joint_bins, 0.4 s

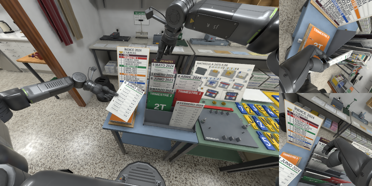R joints 118 17 -100 74 -87 75 -110, 565 -20 373, -10 20 -98, 98 -13 -12, 14, tips 15 32 124, 24 61 125, 6 62 125, -10 40 66, -21 40 59. L joints 80 66 -95 91 142 -57 64, 444 205 184, -24 -97 -5, -43 6 90, 0, tips 15 -38 125, 24 -52 125, 6 -53 124, -10 -41 56, -22 -41 51. Torso joints 375. Base. Head 8 45. Camera 74 14 599, 70 10 -71, 14 -99 0

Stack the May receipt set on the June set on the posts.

131 134 111 143 78 101 130 36 128 128 128 128 128 128 128 128 128 128 128 128 128 128 128 118 122 121 106 137 118 157 0 128 128 128 128 128 128 128 128 129 128 126 127 128 127 127 128 128 128 128 128 128
